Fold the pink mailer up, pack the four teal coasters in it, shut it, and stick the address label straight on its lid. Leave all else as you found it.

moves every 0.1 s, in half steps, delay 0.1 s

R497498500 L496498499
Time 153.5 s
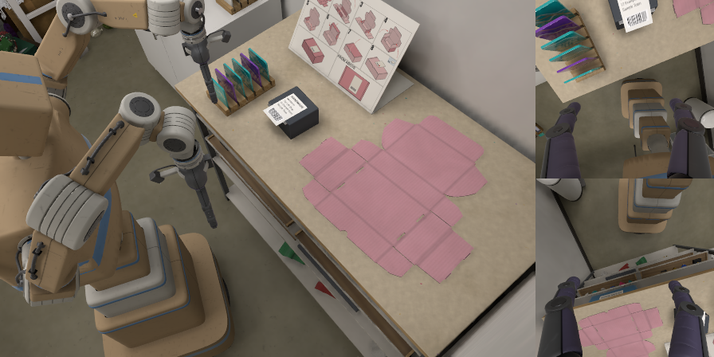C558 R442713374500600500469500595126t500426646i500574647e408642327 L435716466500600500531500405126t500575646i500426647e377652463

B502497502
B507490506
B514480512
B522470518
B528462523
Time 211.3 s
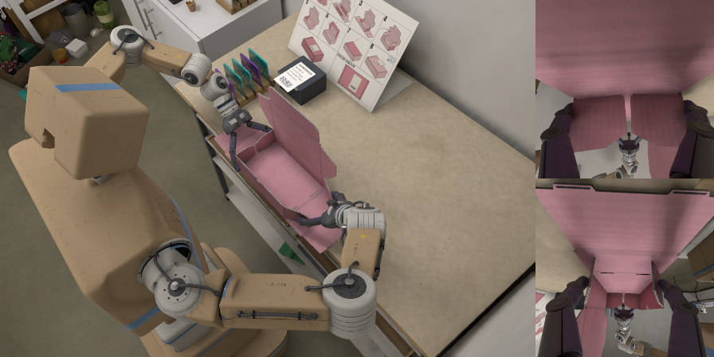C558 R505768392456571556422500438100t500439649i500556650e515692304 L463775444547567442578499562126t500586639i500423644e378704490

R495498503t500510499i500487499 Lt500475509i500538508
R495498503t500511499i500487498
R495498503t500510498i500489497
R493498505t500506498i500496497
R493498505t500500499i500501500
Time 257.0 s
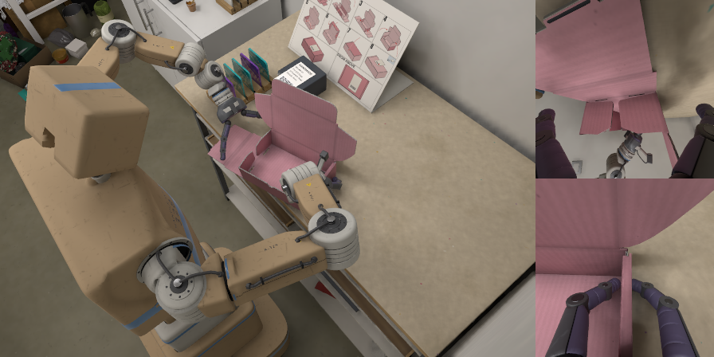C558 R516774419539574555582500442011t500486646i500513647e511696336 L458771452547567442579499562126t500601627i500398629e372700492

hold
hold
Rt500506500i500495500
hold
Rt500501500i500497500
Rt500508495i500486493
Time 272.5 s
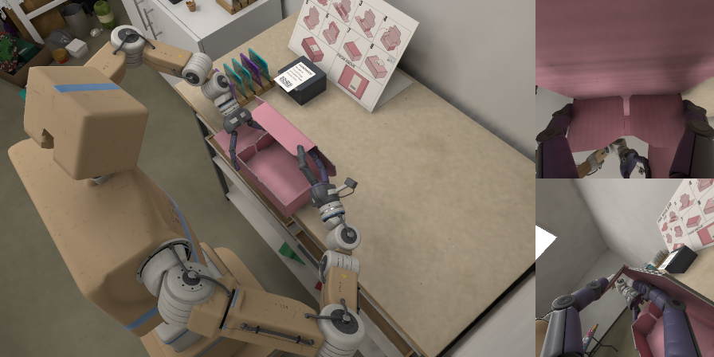C558 R501732412469475592549578538035t500468647i500520645e510721297 L463775445546567442579499562126t500584639i500422643e378704490

Ri500515502
R500504500500500500500t500504499i500515501 Li500525507
R497492497497498503500t500504499i500514500
R497484495492496506500t500502499i500514500
R501480493489494509500i500510499
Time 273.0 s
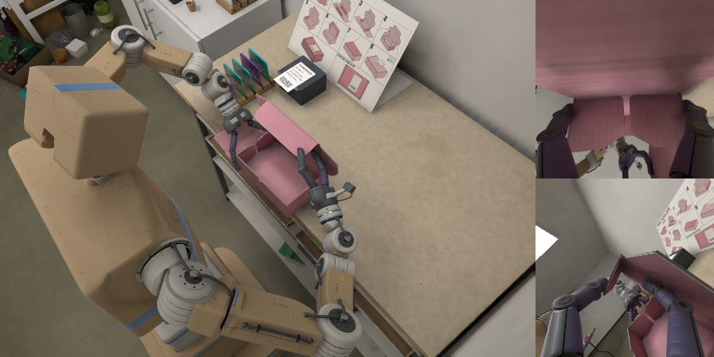C558 R501733412471473592549578538050t500468647i500535647e508724298 L463775445547567442578499562126t500585639i500422643e378704490

R505476491482494517500t500499499i500509499
R509470487476494524500t500499499i500505499
R513470482471494533500t500497499i500504500
R519470479468492539500t500505499i500497500
R527476470469490534500t500509499i500488499
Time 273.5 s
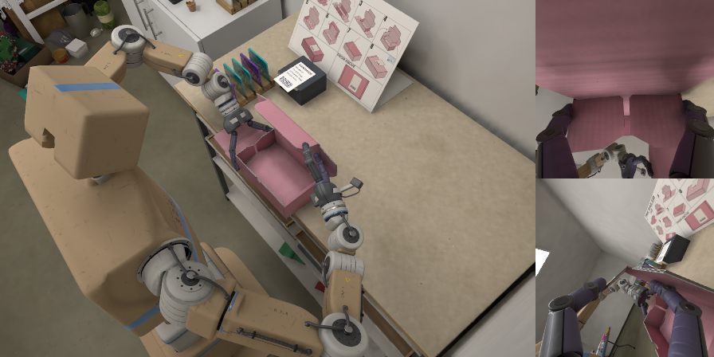C558 R504728409471486595529593523063t500465646i500544647e510715291 L463775444546567441579499561126t500584639i500422643e378704490

R537482458475490528500t500509499i500480498 Lt500481508i500524507
R533490460483492519500t500492501i500497500
R517494478492496509500
R503496494
hold
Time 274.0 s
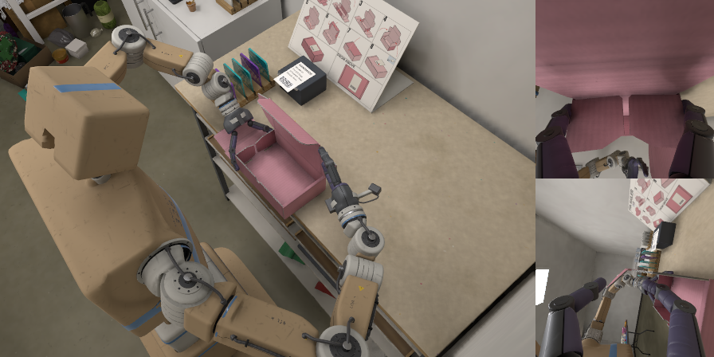C558 R511725401467496594510599508055t500463646i500535646e509708284 L463775444546567441579499561126t500583640i500421642e379703490

hold
hold
hold
R495498503
hold
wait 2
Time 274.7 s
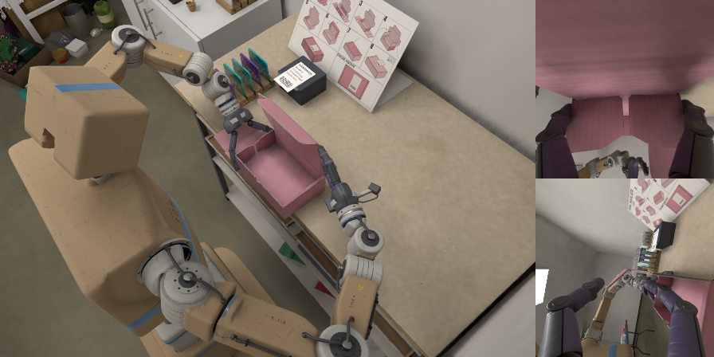C558 R510725402467496594511599508058t500462646i500537646e509708284 L463775445546567441580499561126t500583640i500420642e379703490

R502500491494502500500t500503500i500496500
R505504483489504501500t500507499i500490499
R507506480486506501500t500502500i500497500
R508506483486506501500t500508499i500489499
R506506484486506501500t500503501i500499501
R506508484486506501500t500505499i500493499
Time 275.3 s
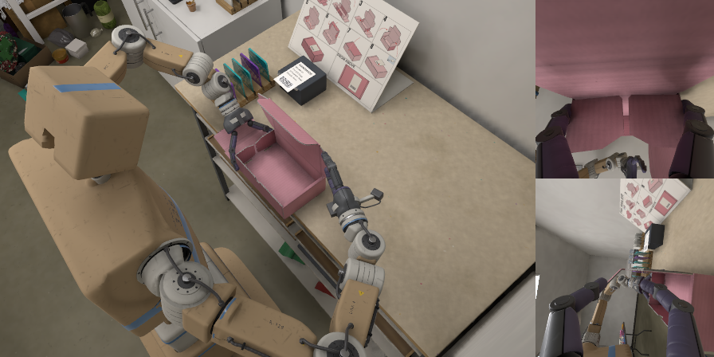C558 R512727398470504595510599499046t500467646i500530646e508706280 L463775444546567441580499561126t500583640i500420642e379703490

R506508487486506501500t500502500i500500501
R505508488486506501500t500505499i500493499
R505510491486506501500t500503501i500498501
R505512491486506501500t500503500i500494499
R505512494487506499500t500510498i500486496
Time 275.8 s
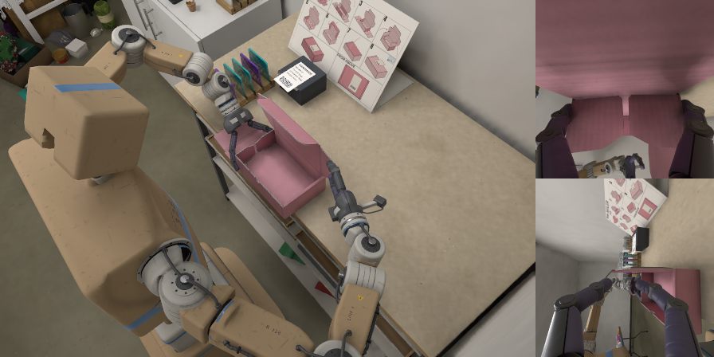C558 R515730395476516596509599486032t500474646i500523646e507703277 L463775444546567441580499561126t500583640i500420642e379703490

R505512494486506498500t500505500i500496500
R504512496484506499500t500503501
R504512496486506501500t500501500i500499501e503486503
R504512498486506501500t500503500i500499501
R504514501486506501500t500505499i500494499
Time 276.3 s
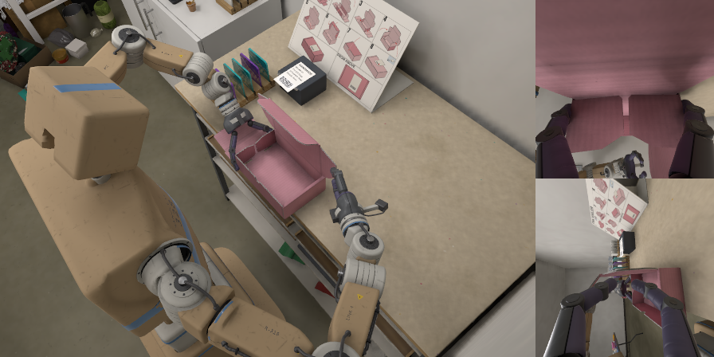C558 R517735394481527594507596474020t500481646i500517646e507700276 L463775444546567441580499561126t500583640i500420642e379704490

R502518504486506501500t500503501i500498501
R503522505486506501500t500503501i500497501
R503526508486504501500t500503501i500497501
R505530512486504501500t500503499i500496499
R504534517486506501500t500509496i500486494
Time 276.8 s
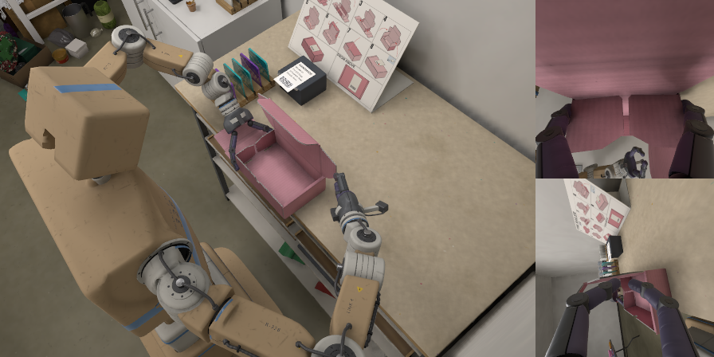C558 R519741395485539591505592462009t500486646i500512647e508699279 L463775444546567441580499561126t500583640i500420642e378704490

R504534520486506501500t500505500i500495500
R511526529
R516516539t500502501i500499502
R505508542t500501500i500499500
R488502537t500509496i500487494
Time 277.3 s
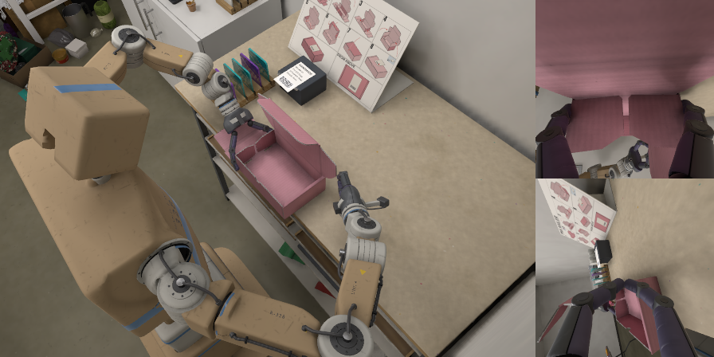C558 R522749401487546588503588454000t500492646i500507647e512700288 L463775445546567441579499561126t500583640i500420642e378704490

R471498517t500516492i500477487
R460498496t500516492i500477487
R457498483t500509496i500487493 Lt500483507i500526508
R456500480t500501499i500497498
R454500485t500504498i500493497
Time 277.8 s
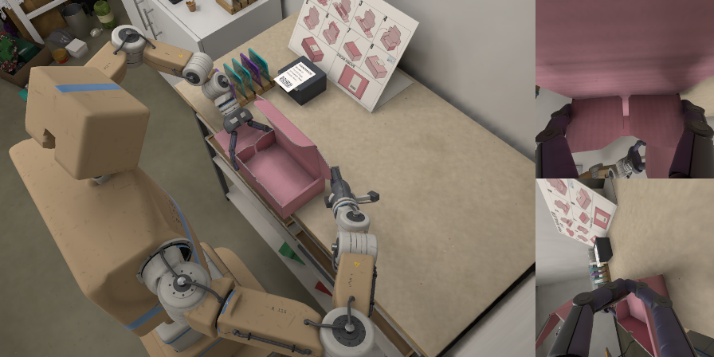C558 R515750405488546588503589454000t500494645i500505646e512701289 L463775445546567441580499560126t500583640i500420642e378704490

R450500496499500499500t500512494i500482491
R451500507499502501500t500518490i500474484
R453498520499504501500t500518490i500474484
R455498529500506500500e510502533
R462498533500508500500e512498538
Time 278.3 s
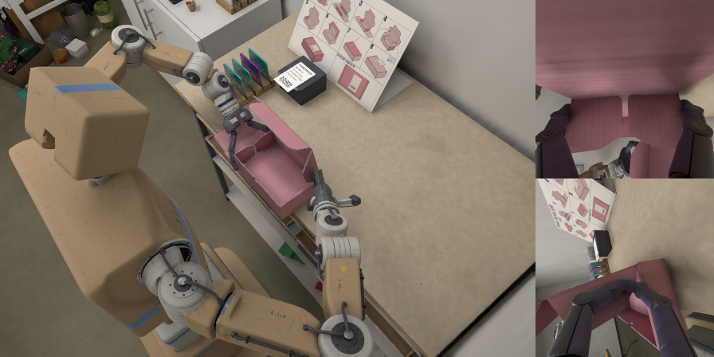C558 R505750404490547588502588453000t500494645i500505646e512702288 L463775445545567441580498560126t500582641i500419642e378703490

R477498522500508500500t500517491e507502531 Lt500485506i500528508
R489498506499502499500i500474485
R486496480501494493500t500512494i500481489
R478494459501488484500t500501499i500496497
R471496463495486466500t500494501i500507501
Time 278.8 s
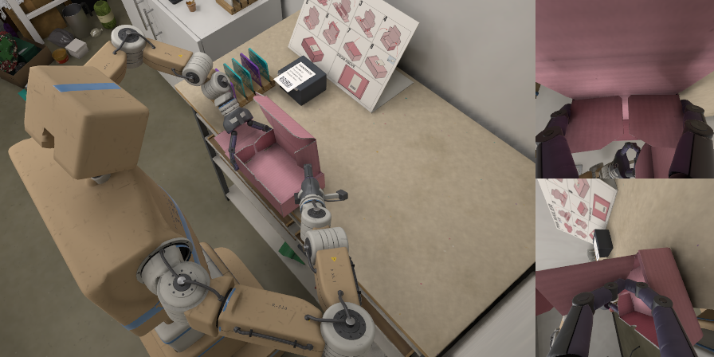C558 R499750407493547588502588453000t500494645i500505646e513702291 L463775445546567441579499561126t500583640i500420642e378703490

R470496486489484452500t500492501i500509501 Lt500488505i500521507
R469498502487484445500 Lt500496502i500507503
R472500507486484444500t500495501i500505501 Lt500501499i500499499
R477502511486484444500t500498500 Lt500503498i500497498
R481504515484484443500t500498500i500503500 Lt500504497i500495497
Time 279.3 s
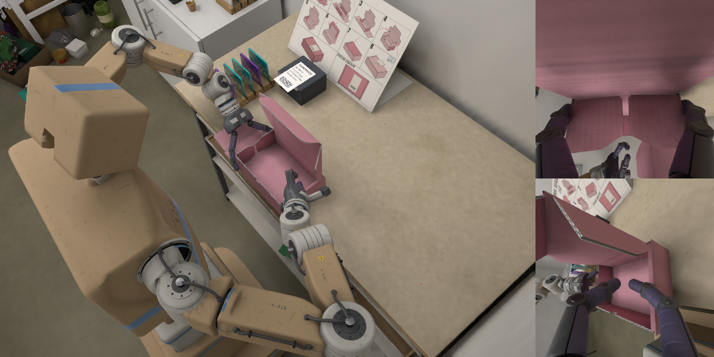C558 R493750403502555583542575449011t500486646i500513647e513699293 L463775445546567441580499561126t500584639i500419641e379704490

R483508522476484449500i500502500e510452609 Lt500507495i500491495
R485512529469486454500t500497500i500503500e500428640 L497496500i500492495
R487522539464488454500e476422664 L489490512
R483530546462488455500t500497500i500503500e454436677 L481482524
R482540553464490459500e435462668 L476478530
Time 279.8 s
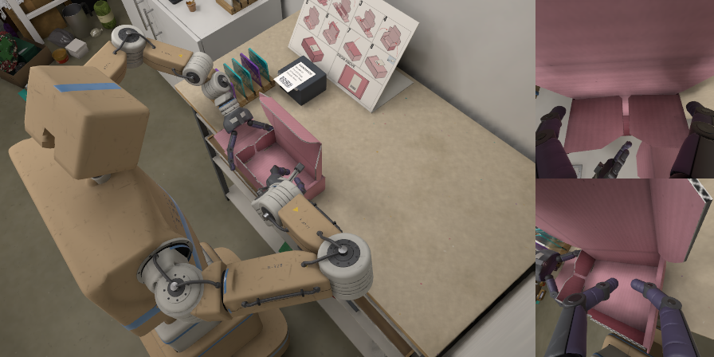C558 R489755409519568571577535446018t500482646i500517647e514686324 L462774445546567441579499561126t500592634i500409636e378703490

R482550559468492466500t500498500i500503500 L475478528t500497503i500502502
R484560566478496477500 L474480520499494499500t500497502i500506504
R488568562484500488500t500499500 L474484511497490497500t500497502i500504503
R492558539 L475486507497486497500t500497502i500505503
R496542510 L475486507497486497500t500493504i500512505
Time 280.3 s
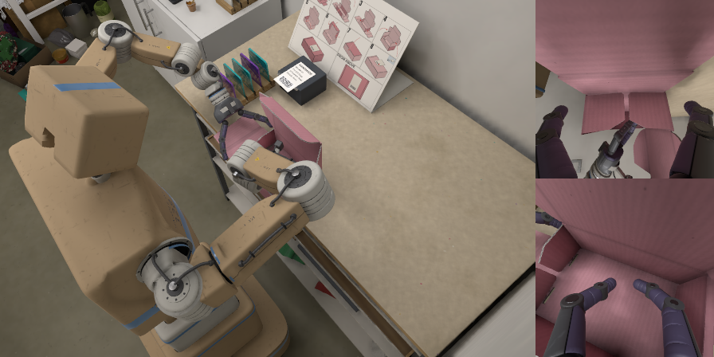C558 R486769425534576555585501447024t500479646i500520647e498686357 L456770452549566443577499564126t500589636i500413638e369701493

R498532496 L476488506496486496500t500497502i500503502
R500530494500500500500 L475488504496486496500t500498502i500501502e459498504
R498522496 L476488506496486496500
L478490507494486497500t500498502i500502502
Ri500499500 L478492507494486497500t500496503i500504503
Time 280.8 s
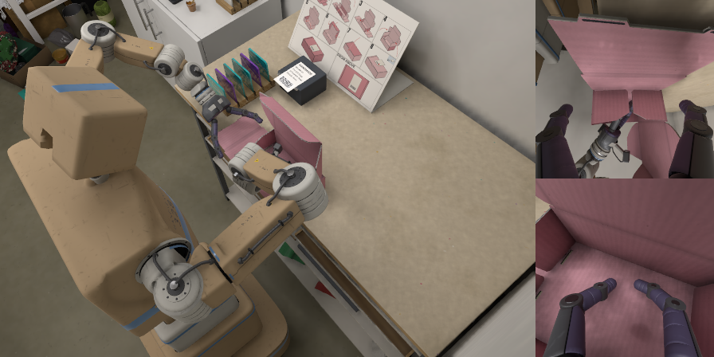C558 R485775427535575556585500447025t500480645i500521646e497692360 L450767454558562448568498573126t500585639i500417641e357701494

Rt500502500i500494499 L479490505497488497500t500496503i500506503
Rt500506498i500489497 L479490503497486497500t500496503i500505503
Rt500508498i500485496 L480492501496486496500t500496503i500506503
Rt500509498i500485496 L480494501496486496500t500496502
Rt500506499i500493498 L482492500496486496500t500495502i500506501
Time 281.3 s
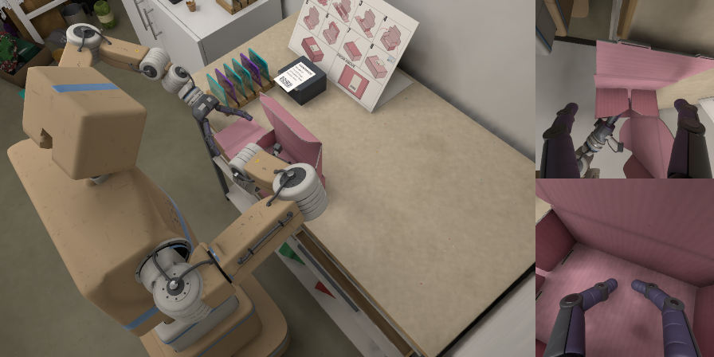C558 R485775428534575556585501447015t500483644i500514644e497692359 L444766456566558453558500581126t500579644i500424645e346702493

R507518490t500494503i500511504 L481494497497486497500t500495501
R507518490t500492504 L484496497497488497500t500496501
Rt500492504 L490496496i500502501
Rt500493504i500509503 L496496499499498499500t500496502i500508502
Rt500493504i500509503 Lt500499500i500499500
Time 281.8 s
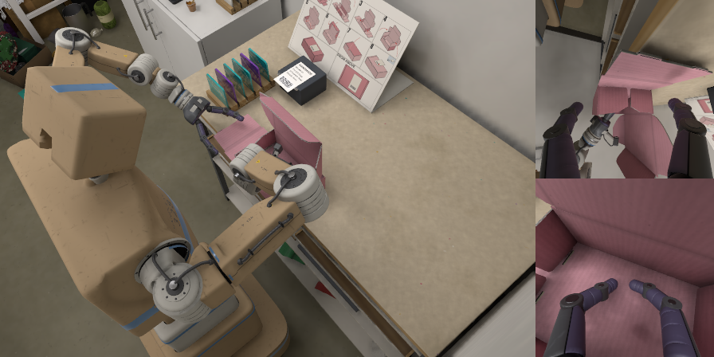C558 R485775428534575556585501447016t500482645i500515645e497692359 L440765457572555459549501587126t500572646i500430647e338703492

Rt500492504i500509503
Ri500510502 L500498497500498500500t500498499i500499499
Rt500491503i500510502 L493498496497494500500t500497501i500507501
L486498495497490497500t500498500i500503500
Rt500490503i500509503 L484498494497486495500t500496501i500504501
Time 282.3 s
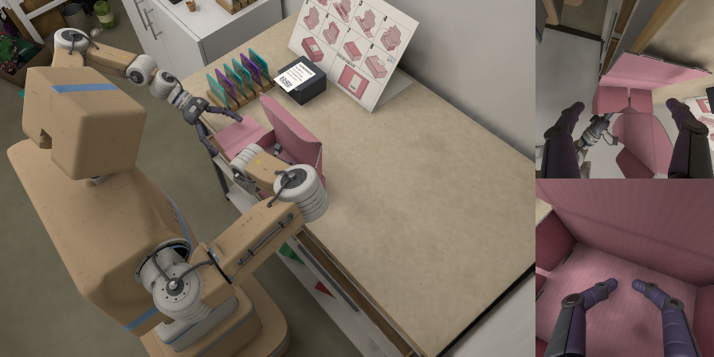C558 R485775427534575556585501447020t500481645i500518646e497692359 L439765456573555459547502588119t500569647i500433647e337703491

Ri500509503 L484498491495484493500t500490501i500512502
Rt500489503 L482500490495484493500t500497499i500502499
Ri500510503 L479502487497484492500t500499498i500500498
L479502484497484489500t500500499i500498498
Rt500489504 L479504484497484489500t500497500i500502499
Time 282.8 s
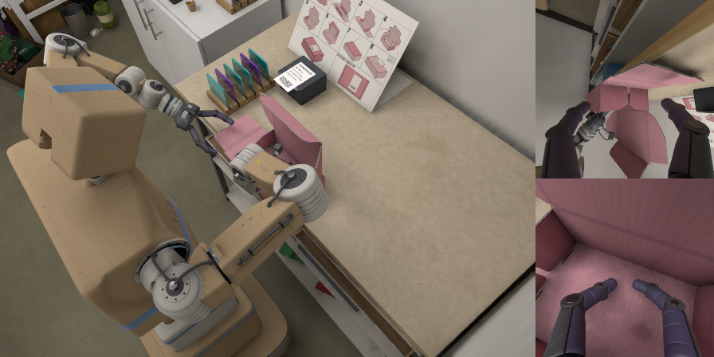C558 R485775427534575556585501447022t500481645i500519646e497692359 L435765455581549468535503594106t500563646i500440648e330705489

Ri500511504 L481506483497484489500t500496500i500504500
Rt500488504 L482508481498484490500t500495501i500507501
L482510481498484490500t500489501i500517501
Ri500512503 L485510481497484489500t500498500i500504500
Rt500487503 L485510481497484489500t500500499i500500499
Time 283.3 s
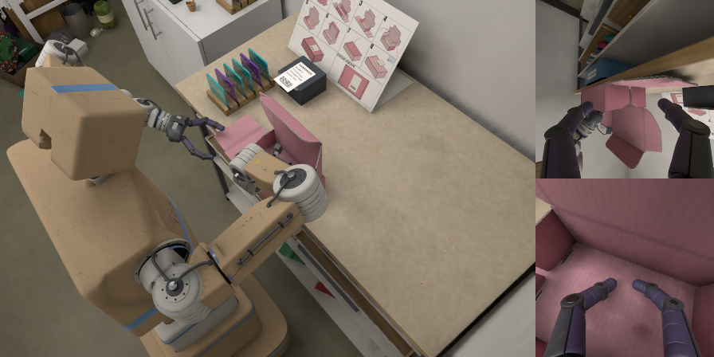C558 R485775427534575556585501447022t500480646i500519646e497692359 L430767451589541480521502598090t500555647i500448648e325708486

Ri500513503 L486510482497484489500t500501499i500499499
L488512484495482490500t500497499
L489512485495482490500t500495500i500504500
Rt500487504i500514504 L491514486498484490500t500494500
L494514489498484490500i500505500
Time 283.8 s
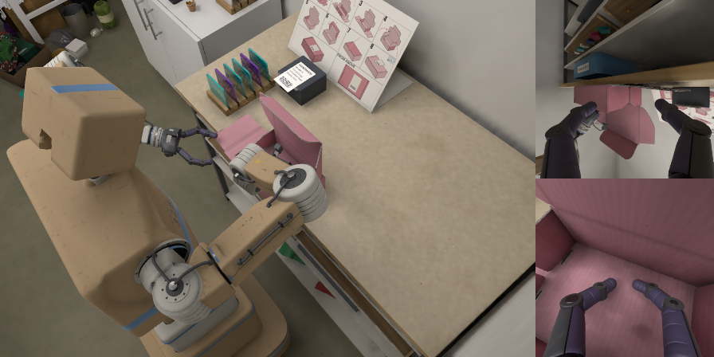C558 R485775427534575556585501447022t500480646i500519646e497692359 L426770447595532492507505600084t500552646i500451647e327718485

Ri500515504 L497512492498482490500
L500512492499480489500t500498500i500505500
L501518493501476490500t500498500i500504500
Rt500487503i500515503 L503522494502470491500t500492500i500505500
Ri500516503 L505526494502468491500t500499500i500504500e512588433
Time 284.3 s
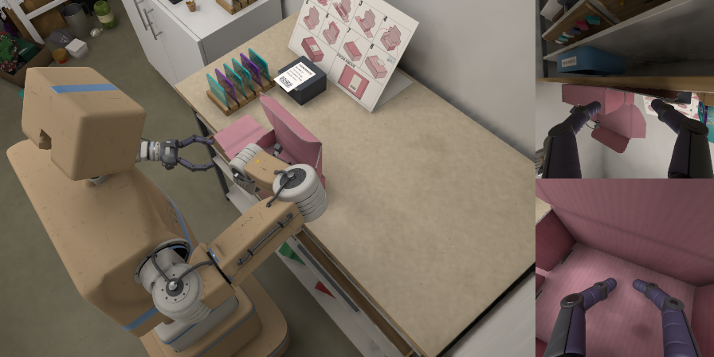C558 R485775427534575556585500447023t500480646i500519646e497692359 L425774445597523508491506599072t500547646i500458647e332734479

L510528495504466490500t500493500i500513499e506586419
L513530498505466491500i500504500e507578415
L514530499504468493500e511568419
L510520501501480496500t500497500i500502500e508542446
Li500499500
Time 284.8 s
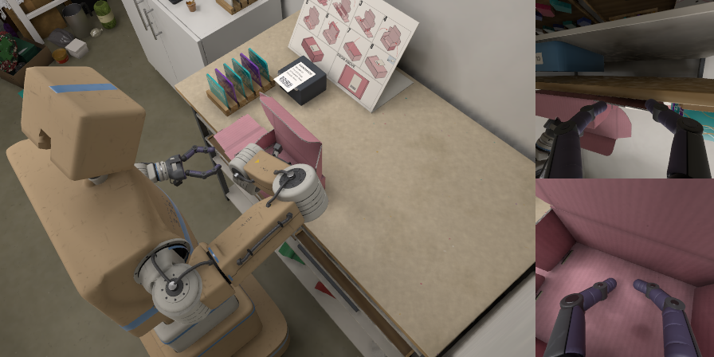C558 R485775427535575556585500447024t500480646i500520646e497692359 L428782446592514536463505593056t500538646i500465647e335754460

L503498500500498500500
Ri500516503
Ri500516504
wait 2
Rt500488503
L503500500
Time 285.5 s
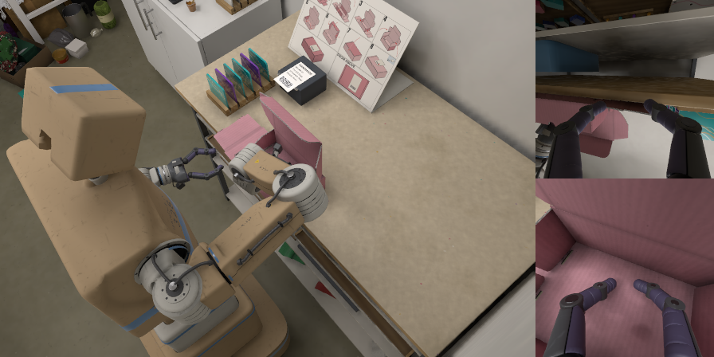C558 R485775427535575556585500447024t500480646i500520646e497692359 L428783446591514539460505592055t500536646i500465646e335756457

hold
hold
hold
L512498508e499498501
L524498519e496496504
L528498525e496496504
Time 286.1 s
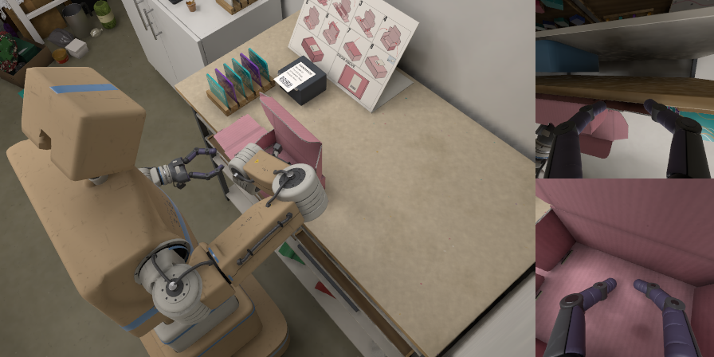C558 R485775427535575556585500447024t500480646i500521646e497692359 L429783447591513539460505592055t500536646i500465646e335756457

L527496524501500501500e494498500
L518490516514496505500e491506484
L507482507527492508500e487516464
L504476501537490509500e486520453
L506476503539492508500e486518453
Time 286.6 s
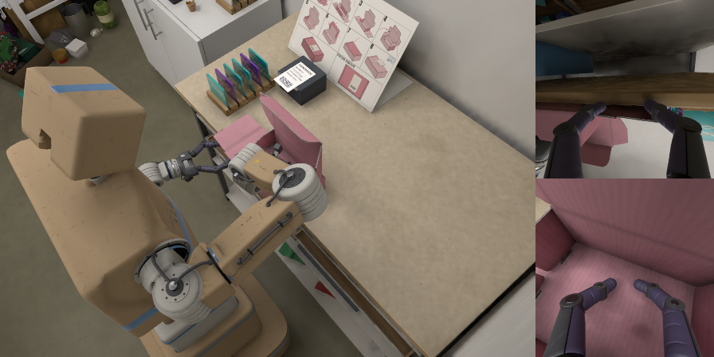C558 R485775427535575556585500447024t500480646i500521646e497692359 L434781452590512543458495590055t500536646i500465646e334757454

L507476501539494508500e488514457
Rt500489503 L507476501540496506500e494512468
L508478500539498505500
L508480500539502505500
L508478500540504504500
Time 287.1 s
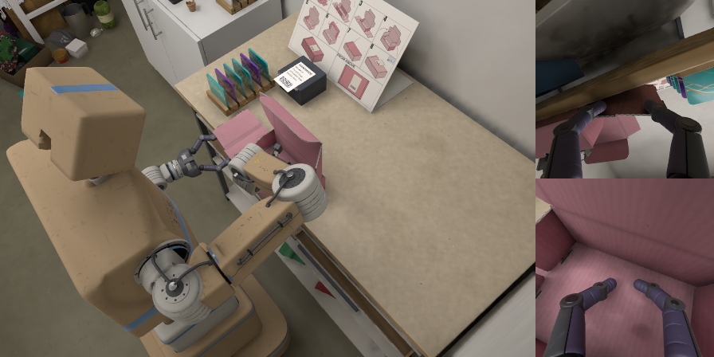C558 R485775427535575556585500447024t500480646i500521646e497692359 L436775453587502550455462581055t500536646i500465646e332761445

L510480498538506502500
L511480499537508504500
L511480499539512505500
L513482498537512506500
L513482498536514505500i500499500
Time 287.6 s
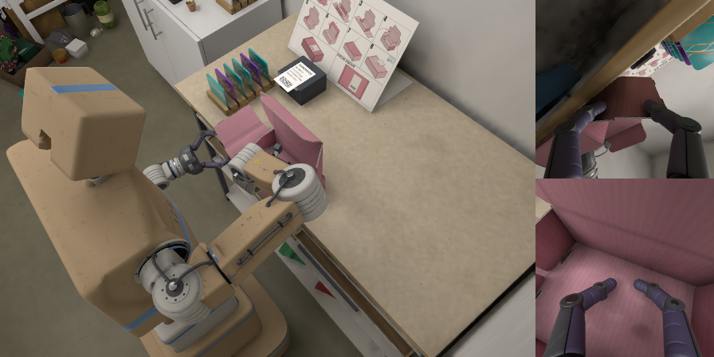C558 R485775427535575556585500447024t500480646i500521646e497692359 L438770452590489542461434565055t500536646i500465646e333759449

L514482496537516506500t500501500
L514484496536516508500
L515484495536516508500
L515482495535516509500
L518482495533516511500
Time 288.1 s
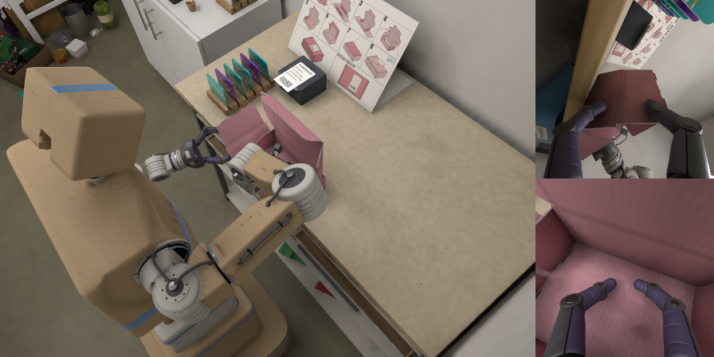C558 R485775427535575556585500447024t500480646i500521646e497692359 L441766451595483526473414544056t500537646i500464646e333754459

L518484495535516512500
L517486493533518514500
L518486492533518514500
L519486493533516517500
L521486492532516518500e511458542
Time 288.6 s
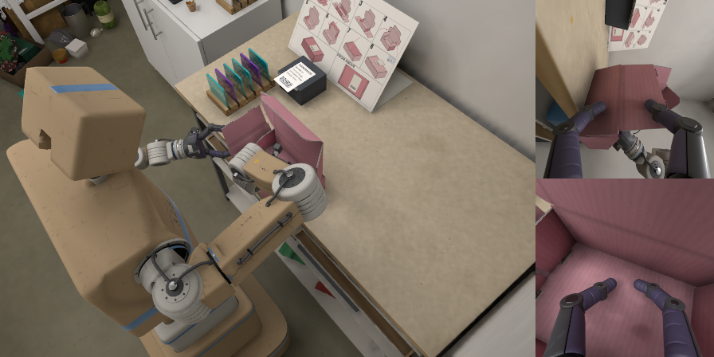C558 R485775427535575556585500447024t500480645i500521646e497692359 L445762450599489507488403519056t500537646i500464646e334746469

L521486492531516520500
L521488495529516518500
L514494496519510512500t500499500
L505496497
hold
